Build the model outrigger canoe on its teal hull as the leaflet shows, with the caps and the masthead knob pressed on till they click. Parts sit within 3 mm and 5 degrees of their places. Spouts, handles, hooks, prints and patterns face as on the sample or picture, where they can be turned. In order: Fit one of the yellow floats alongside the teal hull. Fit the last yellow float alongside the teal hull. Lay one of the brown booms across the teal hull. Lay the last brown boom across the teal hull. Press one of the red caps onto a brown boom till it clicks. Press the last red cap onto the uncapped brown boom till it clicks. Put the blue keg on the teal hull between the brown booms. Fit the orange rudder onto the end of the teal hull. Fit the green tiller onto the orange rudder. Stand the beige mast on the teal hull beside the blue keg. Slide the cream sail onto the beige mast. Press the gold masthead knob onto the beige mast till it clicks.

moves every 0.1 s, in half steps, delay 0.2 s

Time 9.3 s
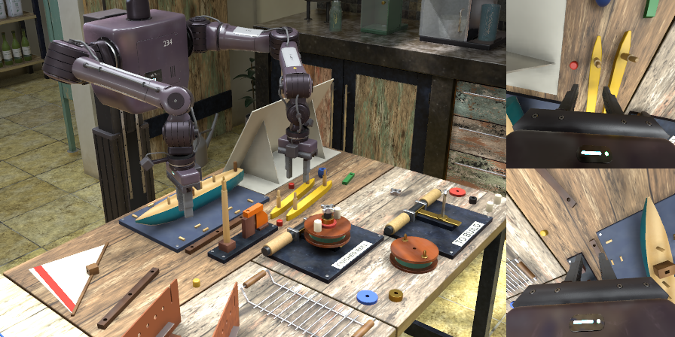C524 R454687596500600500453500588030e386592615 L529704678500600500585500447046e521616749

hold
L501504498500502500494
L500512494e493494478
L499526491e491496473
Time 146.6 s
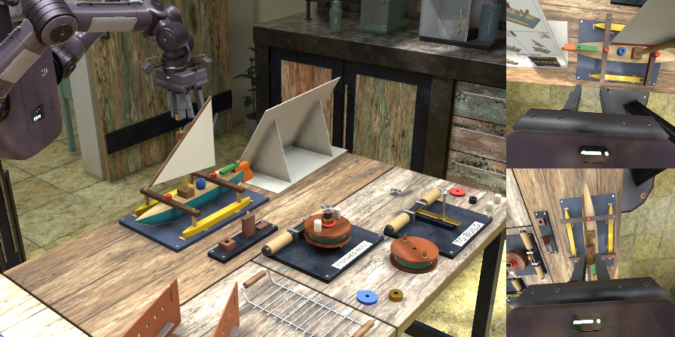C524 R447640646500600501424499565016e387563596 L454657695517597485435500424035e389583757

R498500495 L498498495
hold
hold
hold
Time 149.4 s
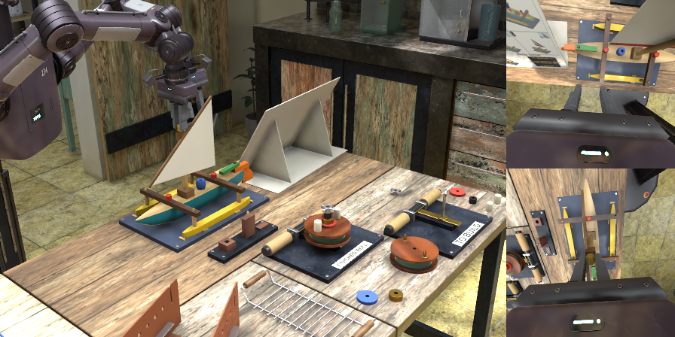C524 R448649647500600500424500565016e390567595 L453657694517597485435500424035e389582757

hold
R497510497499500502500
R497514497
R496518499
R496520499
R497520497
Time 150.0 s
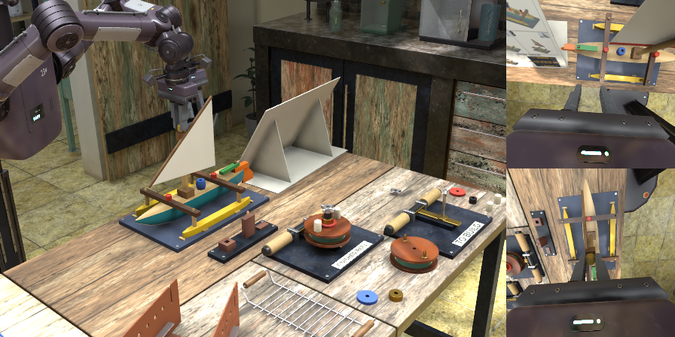C524 R448649647500600500424500566016e390567596 L453657695517597485435500424035e389583757

R497522497
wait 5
R494510498
R494498498499500504500
R494494498499500504500
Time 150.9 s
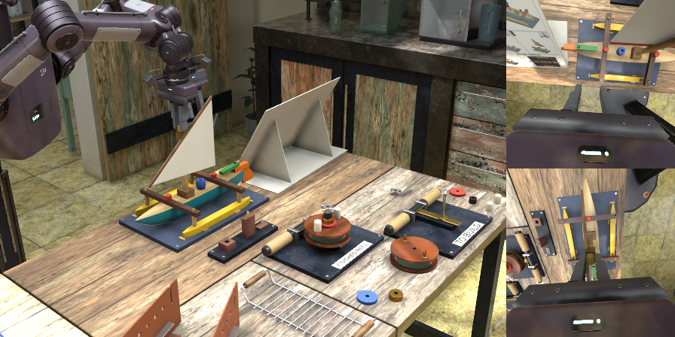C524 R448649647500600500425500566016e391567596 L453657695517597485435500424035e389583757

R494490498
R493490497499500502500 L494496498500500500500
hold
R495504496
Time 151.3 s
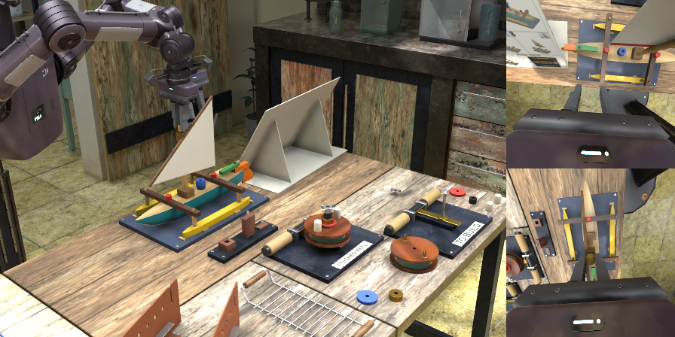C524 R448648647498600499424499565016e390567597 L454657695517597485435500424035e389583757

R497508497
R496510499
R494506498499500502517
hold
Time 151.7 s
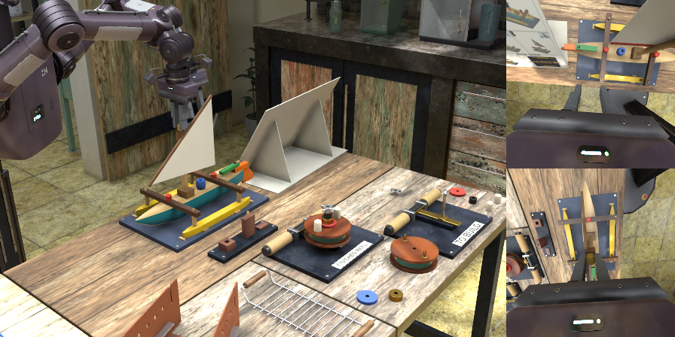C524 R448649647498600499424499566016e390567597 L454657695517597485435500424035e389582757

hold
hold
hold
hold
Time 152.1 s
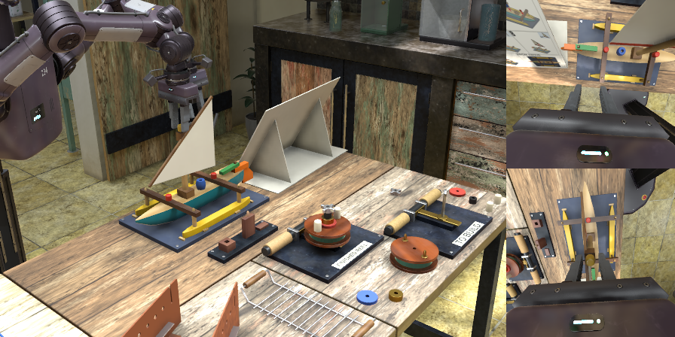C524 R447649647497600499424499566033e391567597 L454657695517597485435500424035e389583757

hold
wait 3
R496494499 L484498496502500501500
R496486499 L470498495503500503500
R497472497 L450498490504500506500
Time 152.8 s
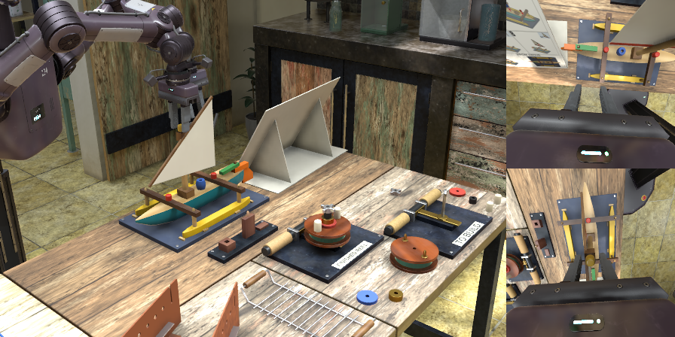C524 R447649647497600499424499566033e390567597 L453657694517597485435500424035e389582757

R496464494 L434498488506500507500
R489464483 L428498488508500507500
R482466470 L430500488508500507500
R476478450e482476457 L447500488506500507500
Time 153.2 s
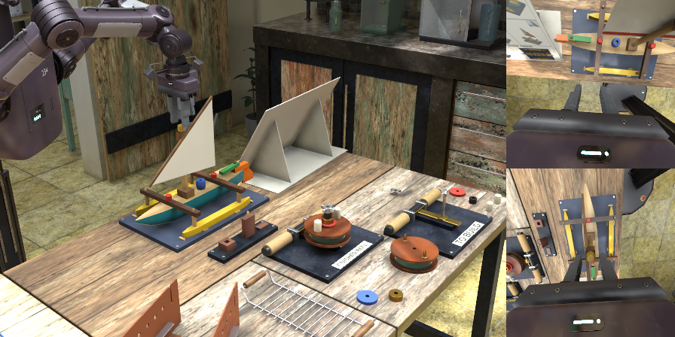C524 R447643646497600499424499565033e388564597 L442657693513599489435500424035e388582758

R468490430501500498500 L465500491
R461504415 L481498495501500503500
R456510407
R454514401e468496409
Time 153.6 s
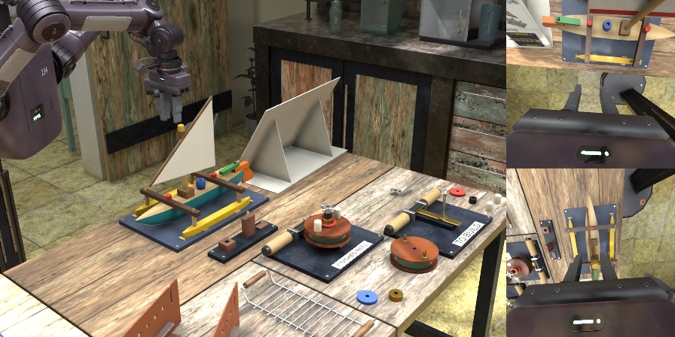C524 R442639634498600499424499565033e384560581 L432657691509599492435500424035e387582758

R454514401501500498500e460498412
R453514403
R451514403
R454514401
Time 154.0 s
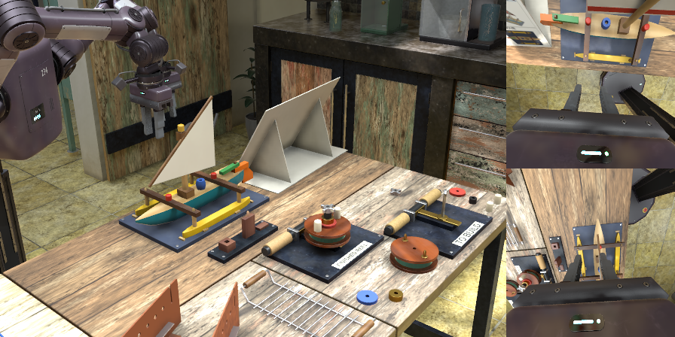C524 R434642615499600500424500565033e377559565 L432657691508599492435500424035e387582758

R457514405e446512433
R461512417e449512447
R468508432499500497500e459514457
R475506452e471510470
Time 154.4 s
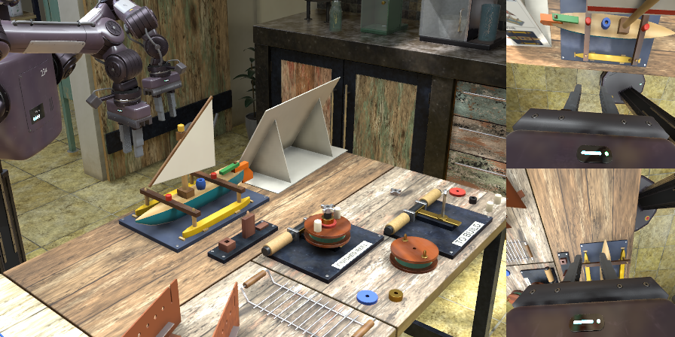C524 R423646591500600500424500565033e363563544 L432657691508599492435500424035e387582759

R483504470500500500500
R492502486
hold
R498498499
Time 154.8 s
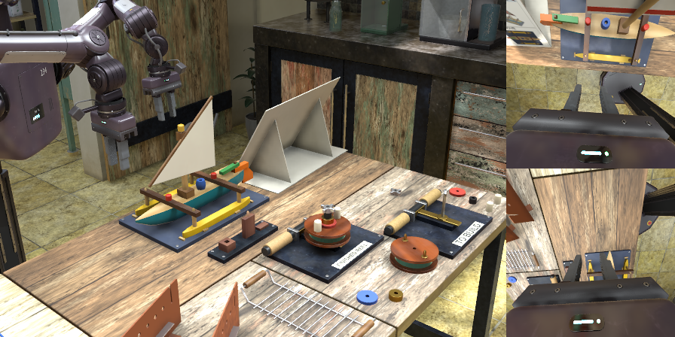C524 R419647582501600500424500565033e358564539 L432657691509599493435500424035e387582758

hold
hold
hold
hold
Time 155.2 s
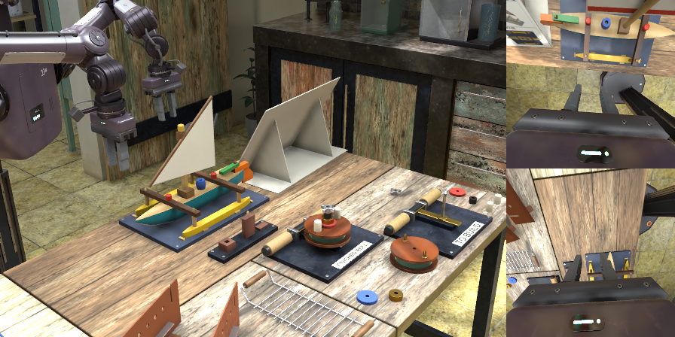C524 R419647582500600500424500565033e357565539 L432657691508599493435500424035e387582758

hold
hold
hold
hold
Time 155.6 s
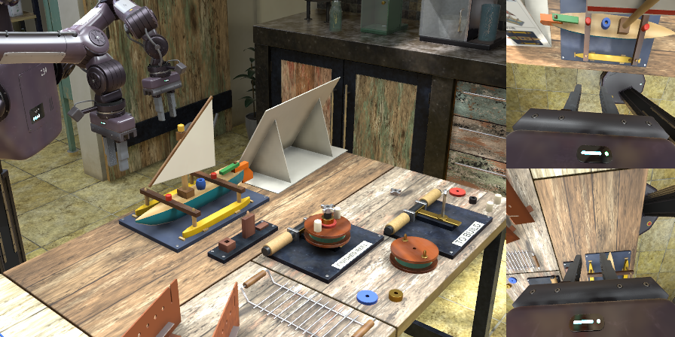C524 R419647582500600500424500565033e358565539 L432657691509599493435500424035e387582758

hold
hold
hold
hold
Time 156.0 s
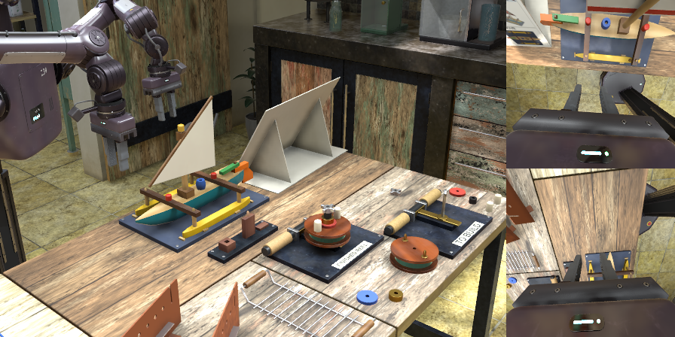C524 R419647582500600500424500565033e358565539 L432657691509599493435500424035e387582758

done
